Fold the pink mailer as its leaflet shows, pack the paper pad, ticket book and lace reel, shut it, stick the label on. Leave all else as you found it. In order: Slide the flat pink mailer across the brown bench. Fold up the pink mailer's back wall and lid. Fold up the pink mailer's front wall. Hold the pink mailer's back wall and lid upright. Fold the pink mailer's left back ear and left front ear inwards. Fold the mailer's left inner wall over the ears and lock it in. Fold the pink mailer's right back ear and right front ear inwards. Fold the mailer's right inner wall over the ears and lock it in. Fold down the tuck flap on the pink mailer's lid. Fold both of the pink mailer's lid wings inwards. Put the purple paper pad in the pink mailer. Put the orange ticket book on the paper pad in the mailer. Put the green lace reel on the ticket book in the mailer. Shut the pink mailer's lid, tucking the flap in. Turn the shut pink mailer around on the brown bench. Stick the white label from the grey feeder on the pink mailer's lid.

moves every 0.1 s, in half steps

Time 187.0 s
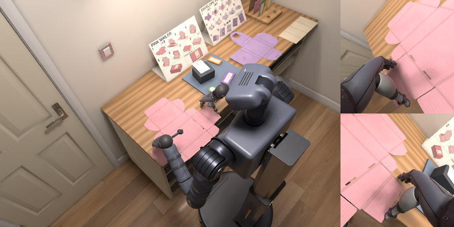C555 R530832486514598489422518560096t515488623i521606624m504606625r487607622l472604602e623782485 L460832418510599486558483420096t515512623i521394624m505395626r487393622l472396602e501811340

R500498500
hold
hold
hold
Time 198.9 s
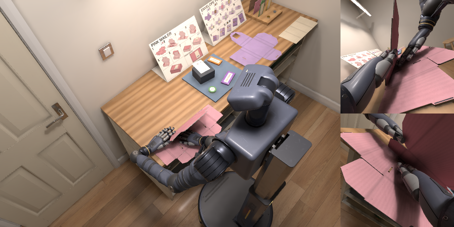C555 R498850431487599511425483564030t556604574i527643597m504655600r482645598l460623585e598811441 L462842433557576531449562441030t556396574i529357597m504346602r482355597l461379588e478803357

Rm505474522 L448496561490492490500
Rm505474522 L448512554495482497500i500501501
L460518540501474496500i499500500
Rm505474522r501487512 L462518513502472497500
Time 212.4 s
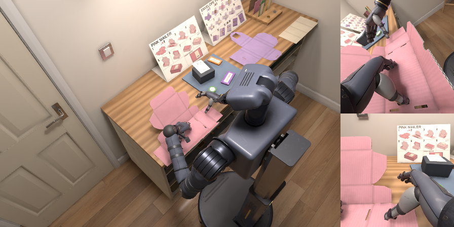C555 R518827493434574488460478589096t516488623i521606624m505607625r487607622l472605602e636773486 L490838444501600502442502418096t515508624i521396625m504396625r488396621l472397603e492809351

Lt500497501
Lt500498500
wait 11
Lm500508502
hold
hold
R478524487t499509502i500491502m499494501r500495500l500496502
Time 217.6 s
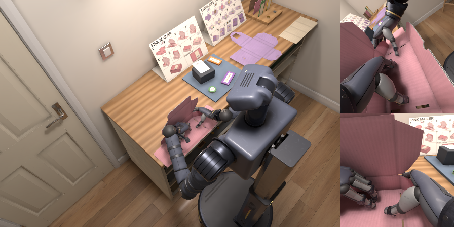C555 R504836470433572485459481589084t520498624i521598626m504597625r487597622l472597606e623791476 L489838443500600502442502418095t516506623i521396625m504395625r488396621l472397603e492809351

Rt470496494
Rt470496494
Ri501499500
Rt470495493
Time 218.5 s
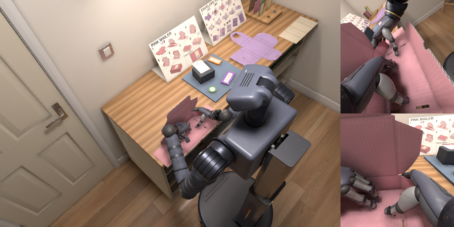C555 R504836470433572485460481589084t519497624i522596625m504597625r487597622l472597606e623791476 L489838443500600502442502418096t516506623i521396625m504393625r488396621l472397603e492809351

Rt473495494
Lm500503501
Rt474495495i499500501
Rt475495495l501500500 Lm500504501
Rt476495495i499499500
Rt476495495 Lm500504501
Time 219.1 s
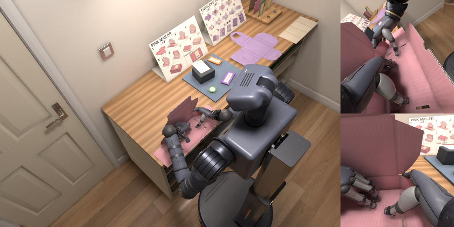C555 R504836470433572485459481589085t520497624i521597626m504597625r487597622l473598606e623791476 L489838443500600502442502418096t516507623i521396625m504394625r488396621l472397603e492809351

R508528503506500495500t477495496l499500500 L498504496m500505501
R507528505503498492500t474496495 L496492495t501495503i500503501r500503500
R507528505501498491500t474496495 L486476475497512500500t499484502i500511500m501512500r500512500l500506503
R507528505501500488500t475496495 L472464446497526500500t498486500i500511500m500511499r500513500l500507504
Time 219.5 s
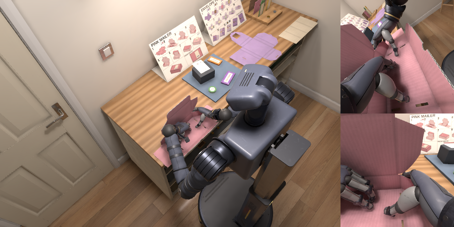C555 R504837470435574483458484590084t521497624i521596625m504597625r487597622l472596607e622790478 L488836441500600501440501420085t517501626i521402626m504400626r488401621l472399604e490809350

R508528503501500488500 L458468434497516498500t499493499i500509499m500511500r500512500
R508528503500498490500t477497496l500502499 L450480438496492492500t499500499i500504500r500504500l500507503
Rt481497497 L451490448495476489500t500492500i500507500m500505500r500505500l500509503e500494454
Rt483498497 L452494457494468491500t500499500i500502500m500501500r500502500l500504501e510498458
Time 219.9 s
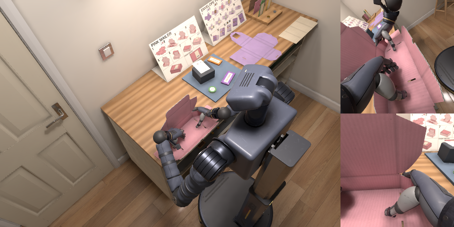C555 R504837470438576481458489590086t518496624i521596625m504597625r489598621l472596607e621789479 L479831427504600499441502420064t515491625i521412626m504411626r488412621l472410609e485806340

Rt484499497r498499501l500503499 L453496460494464491500m500501500r500503500l500503500
Rt485499498r497499501 L453496460494464491500t500489499i500507500m500505500
Rt486499498i501499501r497498501l500501499 L453498460494464491500t500501500i500502500m500502500l499497499
Rr496498501l500499500 L453498462494464491500t500496500i500503500m500502500l499497499
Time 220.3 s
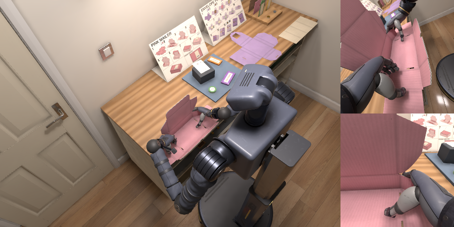C555 R504837470438576481458488590086t519495623i521597625m504597625r489598621l472598605e621789479 L469829418512599497464502407053t515485625i521417625m504415625r488414621l473416611e487806332

Rt488499499 L456498469495464489500t500506500i500499500
Rt488500499i500498500l500498501 L458498476497466491500m500501500
Rt489500499r495498500 L464502485497466491500e517506493
Rt491500499 L467502494500464490500
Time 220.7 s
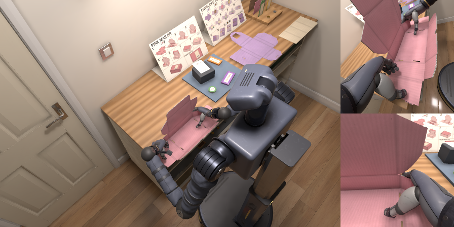C555 R504837471438576481457488590086t520495623i521596626m504597625r489597621l472596606e621789479 L461829412520598499490501401059t515490625i521416625m504415626r488415621l473417611e489805328

Rt491501500r494498500 L470502501500464490500
Rt490502500r494498501 L472502502500464490500
L472504502501466491500
Rt490503500r494498501 L470504501501464491500
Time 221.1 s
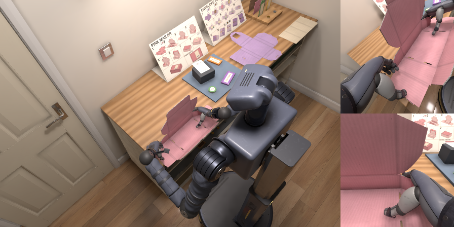C555 R505837471438576481457487589086t520496623i521596626m504597625r489598621l472596606e621789479 L455829412527596506517502401059t515490624i521416625m504416626r488415621l473417611e493807329

Rt490503500 L471504504501464488500
Rt490504500r494497501 L473504508501464488500
Ri499499500r493497501 L477508530501466491500
Rt489504500r493496501 L485514556503466492500e525516552
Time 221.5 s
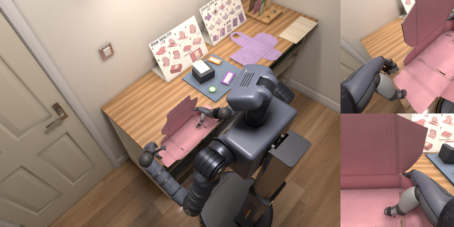C555 R505837470438576481456487589085t520497624i521596625m504597625r488598621l472596606e621789479 L450830414531594515543500410059t515490624i521416625m504416626r488415621l473417611e496809332

Rt489504500 L516516572503474495500e528514547
L552516573501486498500e526508518
Rt489505500 L574514537497492505500e528500478
Ri501500500 L578510496492492511500e542498451
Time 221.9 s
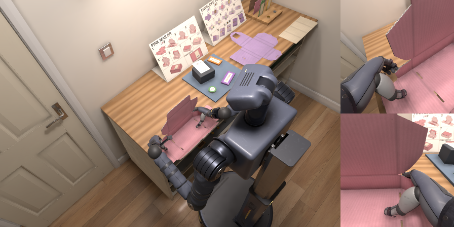C555 R504837470438576481456487589085t519496624i520596625m504597625r488598621l472596606e621789479 L459833427530593520555500416059t515490624i521416625m504416626r488415621l473417611e502811336

Rr493495501 L581504486490490515500e554500457
Rt489506501 L583500500490488515500e548500473
Rt489506501 L575502525493486517500i501501500e534500487
L561506545498486523500e522502503
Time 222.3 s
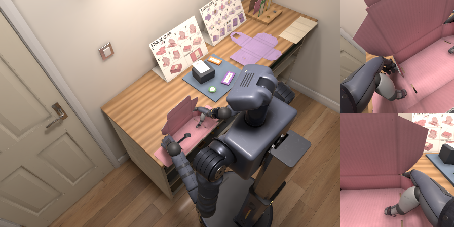C555 R504837470438576481456487589084t519497624i521596625m504597625r487598621l472596606e621789479 L475833426517597516562502422060t515490624i520415625m504416626r488415621l473417611e512811330

Rt488506500 L542506551503488524500e514504512
Rr495494502 L523506548506490519500e507502515
L502504518503496507500i501500500e489498502
Rt487506500 L488500482497502491500e471494482
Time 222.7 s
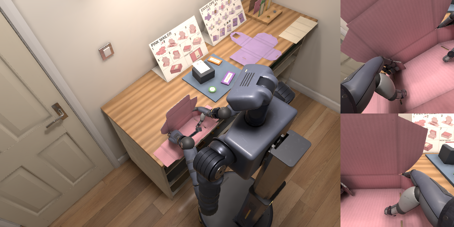C555 R504837470438576481456487589085t519497625i521597625m504597625r487597622l472596606e621789479 L481834434503598519567512427059t515490625i521417625m504416626r488415621l473417611e513811332

Rr495494501 L471494461493504483500
L459492457492502480500t500502500i500497500m500498500r500499500l500496499
L444492451498492486500t500508500i500490500m500492500r500493500l500493498
Rt486505499 L432490440505478496500t500508500i500491500l500493498
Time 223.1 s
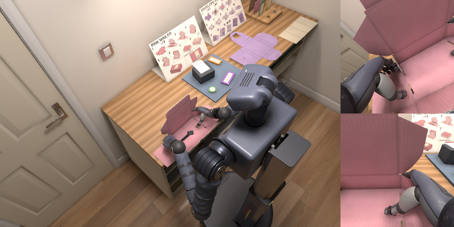C555 R504837470438576481457487589085t519497625i521597625m504597625r487597622l472596606e621789479 L473832424515598516568502427065t515493625i521412626m504413626r488412621l473413610e505809325

Rr496494501 L436492428510474502500i500495500r500495500l499493497
Rt486506499i500498500 L447496422510476502500
L488502426508478503500
Rt485506500 L536508435505482503500
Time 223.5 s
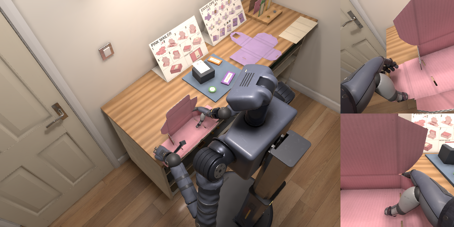C555 R504837470438577481457487589084t519497624i521596625m504597625r487597622l472596606e621789479 L464831408510596525580508441076t515499625i522407626m504408625r488408621l473410609e512803310

L562522477500490503500
Ri500500501 L563532532
Rt484505499r496493500 L529512567496504499500
L491478576493510500500
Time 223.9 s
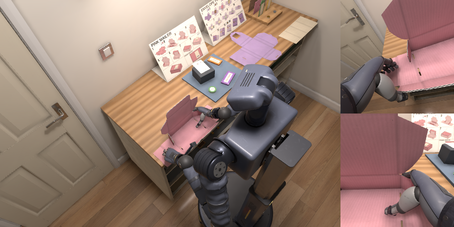C555 R504837470438576481457487589084t519497625i521597626m504597625r487597622l472596606e621789479 L475834410507596526582509444076t515499624i522407626m504408625r488408621l473410609e526804313

Rt487503499i499500500r497494500l500501500 L483464581490514500500
Rt494505500i500498500m500499500r500493500l500498501 L503470583487516498500e419530585
Rt496509501i500495501m500498500r500494501 L527484573486516500500e435518569
Rm500498500l500502499 L540498557489514502500e457510551
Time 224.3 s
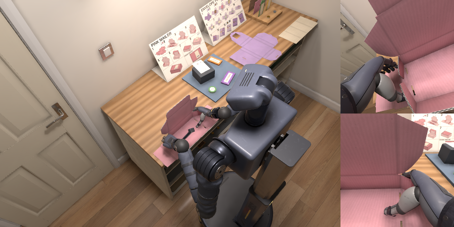C555 R505837471439577481457488589084t521496624i521595626m504596625r489597621l472594607e621789479 L475828426509598516575503434076t514499624i521407626m504408625r488408621l473410609e511810330

Rt495508501i500497500m500498500r498494501l500498501 L549512542492512501500t502499500e472504529
Rt494506501i500499500m500499500 L548520526493510500500e488502514
Rt494504501i500501500l500502499 L504508501500502500500t503500500
Rt493504500i500501500r498493501l501500500 L452488474506494502500
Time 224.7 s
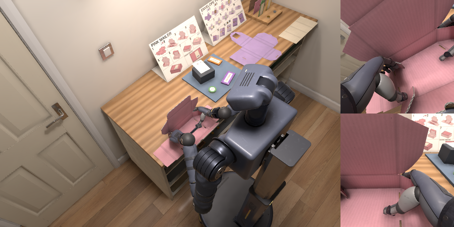C555 R505837471439577481456487589082t522497625i521594626m504594625r490597621l472594607e621789480 L483830431509599511571502430075t515498624i521408626m504408625r488408621l473410609e507811333

Rt493503500l500499500 L422484451510496510500t502501500
Rt493504500 L424494437515502518500t500503500i500498500m500497500r500497500l499494498
Rl499501500 L452506430513506524500t499511500i500490500m500489500r500491500l499488495
Rt493504501l500498501 L483510427510506531500t499513499i500490500m500486500r500487500
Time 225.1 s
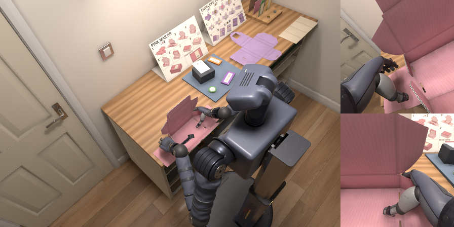C555 R505837471439577481457487589083t522496624i521594626m504594625r490596621l472594607e621789480 L469828418498598520570516430084t516503625i521403626m504404626r488404622l472404607e503804315

Rt493503501m500501500 L499512428509504533500i500493499l500492496
Ri500501500 L505514430507504532500i500496499r500495500l500496498
L502510452504504522500
Rt493504500i500499500
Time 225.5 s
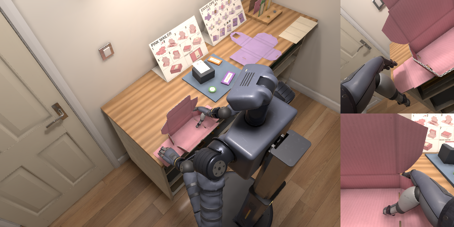C555 R505837471439577481456487589084t523496625i521595626m504595625r490596621l473593608e621789480 L468830404478594526562534429096t515512623i521396625m504394626r488393622l472396603e515794297

Rt493507500i500497500m500499500 L497502500
Rt493508501
Rt493507501
Rt493506501r497493501
Rt493505501i500501500
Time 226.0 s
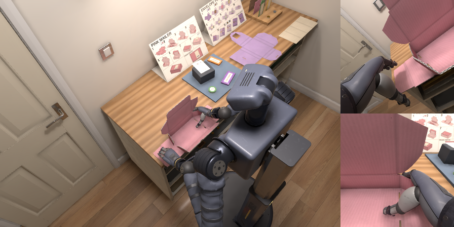C555 R505837471439577481456487589083t523496624i521593626m504594625r490596621l473593608e621789480 L468830404477594526562534429096t515512623i521396625m504394626r488393622l472396602e515794297

Rt493504500 L499502502
hold
Rt493503500
L499500502
hold
Le486496495
Le455488488
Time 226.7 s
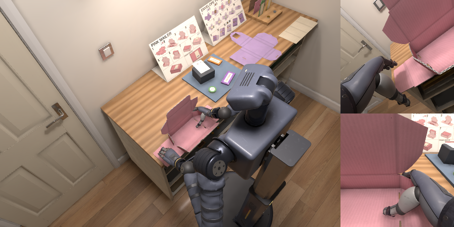C555 R505838471439577481457487589083t523496624i521594626m504594625r490596621l473593608e621789479 L469830404477594526562534430096t515512623i521396625m504394626r488393622l472396602e514794296

L498502503e427480486
Le416474488
Le415472492
Le415470497
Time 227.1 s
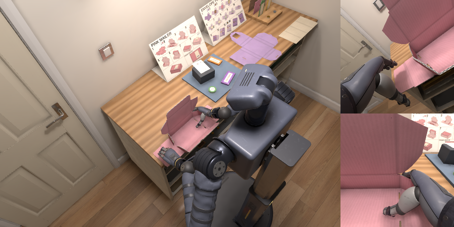C555 R505838471439577481457487589083t523496624i521594626m504594625r490596621l473593608e621789479 L469830404477594526562534430096t515512623i521396625m504394626r488393622l472396602e498789294

Le416468502
Le419468507
Le423468512
L501502498502500501500e437468510
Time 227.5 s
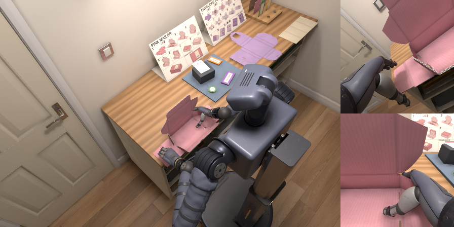C555 R505838471439577481457487589083t523496624i521594626m504594625r490596621l473593608e621789479 L469830404477594526562534430096t515512623i521396625m504394626r488393622l472396602e481782295

R504526498496502495500 L516512477513500509500e491472481
R503526500495502494500 L535524456523500519500e545482456
R504526498493502493500 L542536454531496519500e573498455
R502526497491502491500 L534542465533492516500
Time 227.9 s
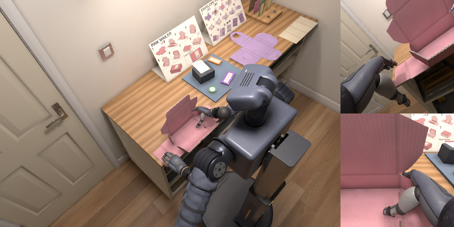C555 R505838471440578481457489590084t522496624i521594626m504594625r491596620l473593608e620789480 L474834397467586539558551437096t515512623i521396625m504393626r488393622l472396602e486778289

R503528500490500490500 L527548475534490514500
R503528500489500492500 L525550478534490514500
L525552478534490514500
L524556480532492513500e530542531
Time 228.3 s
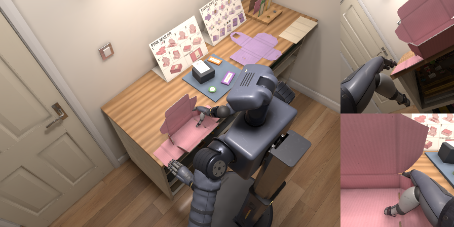C555 R505837471442579480457491590082t519497624i521594626m505594625r492596620l473593608e619788481 L480844392455570556556571457096t515512623i521396625m504393626r488393622l472396602e499785289

L518578488521494508500e519548543
L503594500510498502500e518550551
L473574528
L450536551
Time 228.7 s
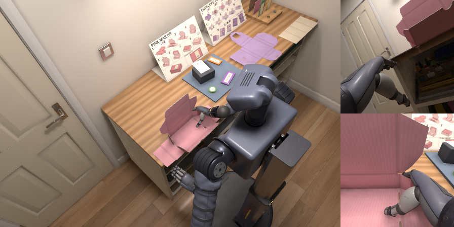C555 R505837471442579480457491590082t519497624i521594626m505594625r492596620l473593608e619788481 L480860392451561562554578467096t515512623i521396625m504393626r488393622l472396602e502795300

L459492542
L484460516
L497452500
L498456499t500492502i500504501m500504500r500504500l500503502
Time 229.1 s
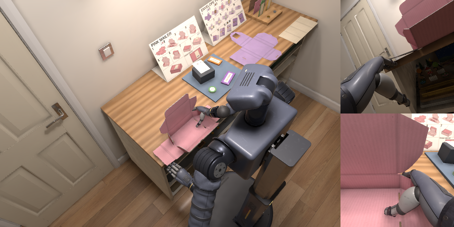C555 R505837471442579480457491590082t519497624i521594626m505594625r492596620l473592608e619788481 L475854397451562562554577466096t515512623i521396625m504394626r488393622l472396602e499794299

L496452499491506499500t500491502i500510501m500512500r500512500l500508504
L494442498483512496500t500492501
L496430502479514492500i500501499m500504500r500504500l500502501
L501424508478512490500t499497499i500500499m500500499r500501500l500501500
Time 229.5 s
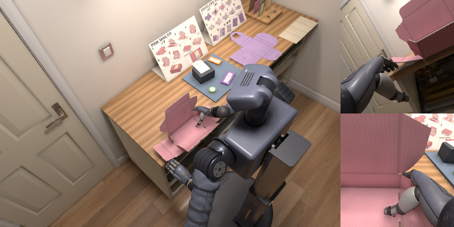C555 R505837471442579480457491590082t521497624i521594626m505594625r492595620l473592608e619788481 L475842396457569558554571455081t516502625i521406626m504406626r488404622l472403606e493784291

L509430519485498490500t500495501i500501500m500502500l500501501
L513440524495482489500t500487501i500505500m500505499
L514446525498472489500t500501500i500497499m500499500
L516452526500472490500m500498500
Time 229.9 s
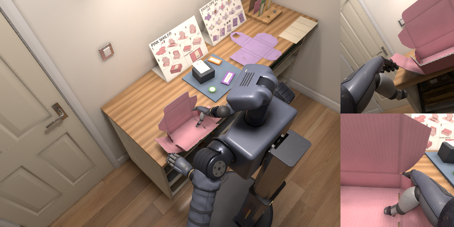C555 R505837471442579480457492590082t521498624i521595625m505594625r492595620l473592608e619788481 L478829400459577549564563456069t515494626i521412626m504408625r488405622l472404607e498784289

L523466530504478498500i501492499
L530478533507486507500i501494499
L535484534508490513500i501495499
L535488534508490513500
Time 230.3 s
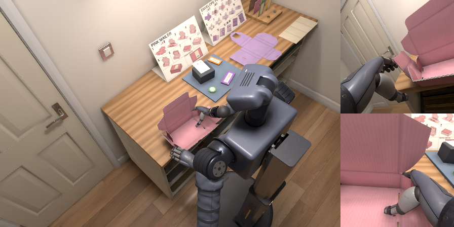C555 R505837471442579480457491590081t521498624i521595625m505594625r492595620l473592608e619788481 L484823406450573547567566467080t515501625i521405625m504406625r488405622l472404607e511793296

L527494531506484512500i501497500
L517498524505478511500
L512500521504474512500i501499500e548532550
L512500518504474512500i501500500
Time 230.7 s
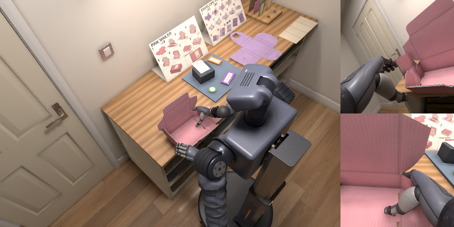C555 R505837471442579480457491590081t520498624i521595625m505594625r492595620l473592608e619788481 L488821410437566541565574480081t515501625i521403625m504406625r488405622l472404607e523800306

L512502518503476509500
L510502521503478509500i501501501
L497500525503492507500
L483500527500508503500i501501500
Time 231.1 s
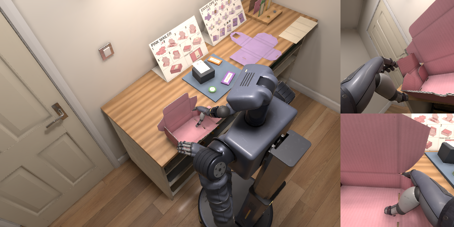C555 R505837471442579480457491590081t520498624i521595626m505594625r492595620l473592608e619788481 L490821414427560533561579491080t515501625i521404626m504406625r488405622l472404607e530805316

L475502529498516499500i501501500
L476502527498516499500
L486502520i501502500
hold
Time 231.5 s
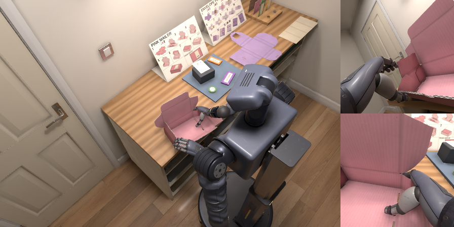C555 R505837471442579480458491590080t520499625i521595626m505594625r492595620l473592608e619788481 L486821419431560539560579486080t515501625i521405626m504406625r488405622l472404607e525805316

hold
hold
L478502511500514500500
L457502519500526500500
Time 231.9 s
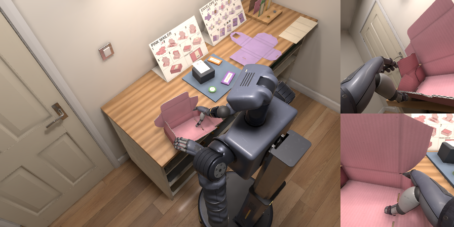C555 R505838471442579480457491590080t520499625i521595626m505594625r492596620l473592608e619788481 L485821420432560542560579484080t515501625i521406625m504406625r488405622l472404607e522805315

L447502524498530499500
L452502523498528499500
L470502515500518500500
hold
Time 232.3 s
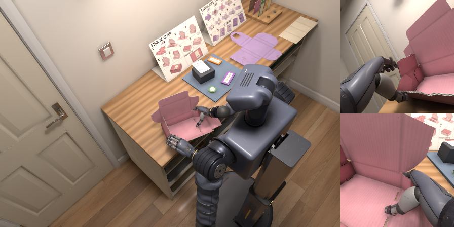C555 R505838471442579480458491590080t520500625i521595626m505594625r492595620l473592608e620788481 L476821424441560554556579473080t515501625i521406625m504406625r488405622l472404607e509803311

hold
hold
L478500514498510499500
L457500526498520499500
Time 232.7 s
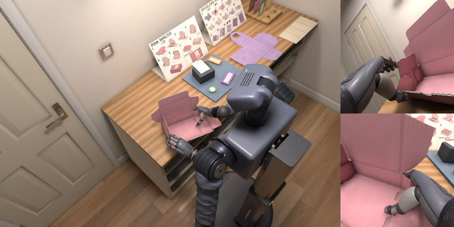C555 R505838471441579480458491590080t520500625i521595626m505594625r492596620l474592608e619788481 L475821425443560556555578471079t515501625i521407625m504406625r488405622l472404607e507803311

L448502532500524500500i501499500
L455502530500524500500
L472502519
Li501499500
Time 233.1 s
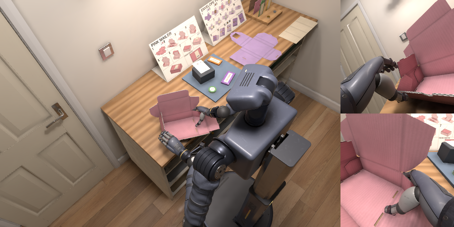C555 R505838472441579481458491590079t520500625i521595625m505594625r492595620l474592608e620788480 L466821430452560564550579464079t515501625i521406625m504406625r488405622l472404607e495800311

hold
hold
L480502518497510500500
L465502532497520500500
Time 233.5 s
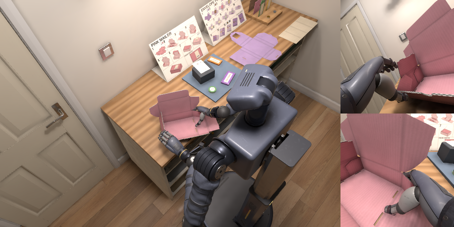C555 R505838471441578480458491590079t521501625i521595625m505594625r492596620l474592608e619789480 L465821431453560565549578462080t515501625i520406625m504406625r488405622l472404607e493800311

L456502538500524500500i502498500
L460502536500524500500
L476502524
hold
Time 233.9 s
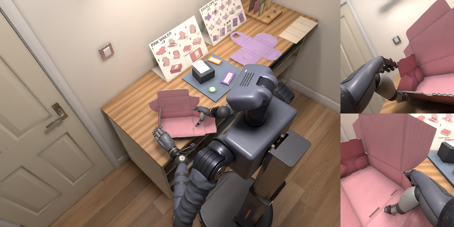C555 R505838472441579481458491590080t521500625i520598625m505594625r493595620l474592608e620788480 L458821438463560571543579455080t515501625i521406626m504406625r488405622l472404607e484797314

hold
hold
L477504501
L454508502e473488501
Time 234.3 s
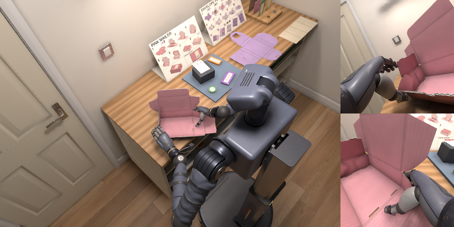C555 R505838471441579481458491590081t521500625i520598625m505594625r493595620l474592608e619789480 L455821437463560571543579456081t515501625i522404625m504406625r488405622l472404607e483797314

L444510503e469486503
L444510500498502499500i501501500e473486501
L429504482496506499500
L420498468493510500500i500502500
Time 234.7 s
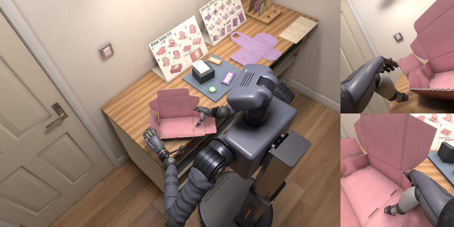C555 R505838471441579480458491590082t521499624i521597625m505594625r493595620l474592608e619789480 L442822435465561571541578453080t515501625i522405625m504406625r488405622l472404607e476793313

L444486483489518502500
L478474507483528503500i499501500
L498468520479532502500i499500500
L503468524479532502500
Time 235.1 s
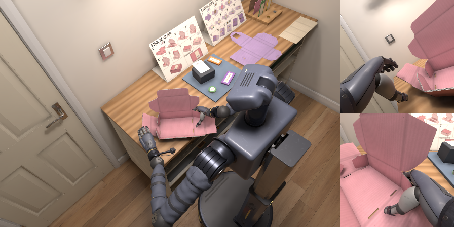C555 R505838471442579480458491590082t521498624i521596625m505594625r492595620l474592608e619788481 L438816435478570568529572436080t515501625i521406625m504406625r488405622l472404607e464782310

L503470524480534501500
L503470524480534501500
L502470521482530502500
L502472521482528502500
